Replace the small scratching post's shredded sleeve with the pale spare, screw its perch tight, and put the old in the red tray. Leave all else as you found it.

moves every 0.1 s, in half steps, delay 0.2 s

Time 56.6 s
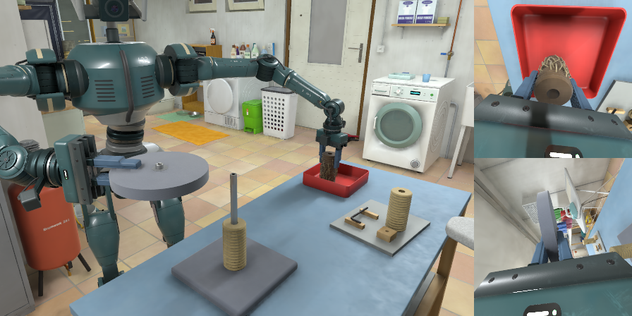C521 R459556384599499488501600502018e346527429 L584626557500600500560500420068e525539590

L500496500
L499484502
L499468502
L500442500
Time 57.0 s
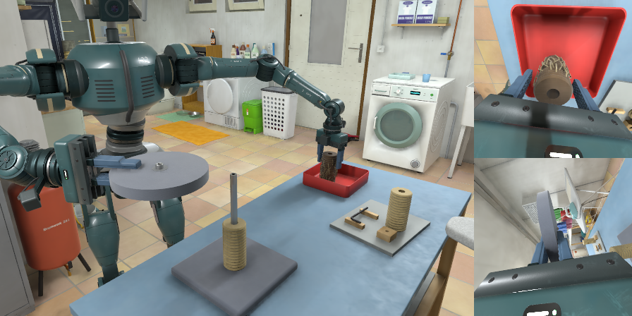C521 R459556384599499488501600502018e346527429 L584626557500600500560500420078e525539591

L501422498
L500412500
L499418502
L500438500
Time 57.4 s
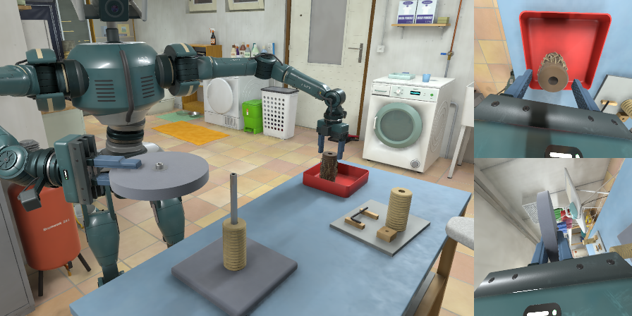C521 R459556384599499488501600502018e346527429 L584615557500600500560500420078e523538595

L500462500
L498482499
L500494500
hold
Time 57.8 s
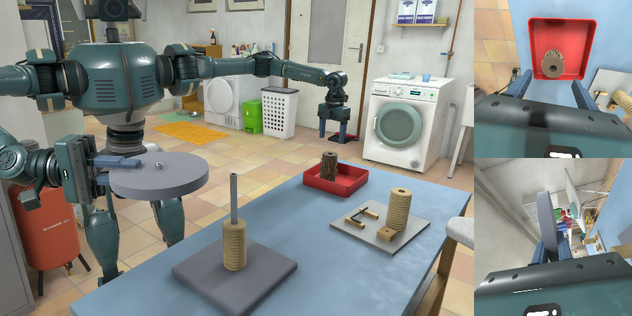C521 R459556384599499488501600502018e346527429 L584600557500600500560500420078e522537599

hold
hold
B500502498
B500506492
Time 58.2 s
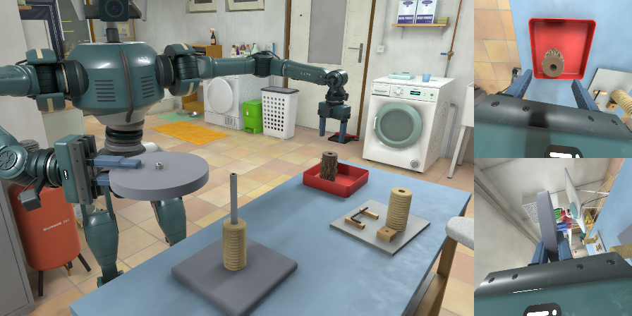C521 R459556384599499488501600502018e346527429 L584600557500600500560500420078e522537598

B499512483
B499519475
B499524468
B499528462
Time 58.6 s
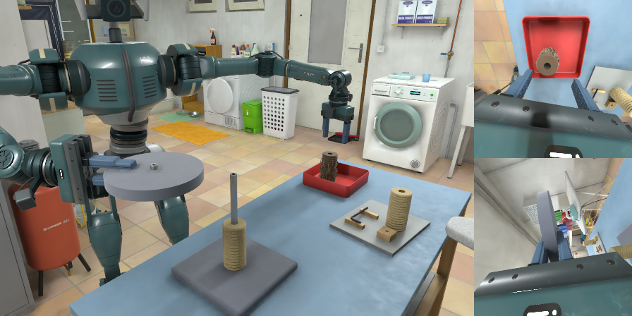C521 R456556384599499485501600502018e346527431 L587600553500600500557500418078e525537597

B499532457
B499535454
B499536452
B499536451
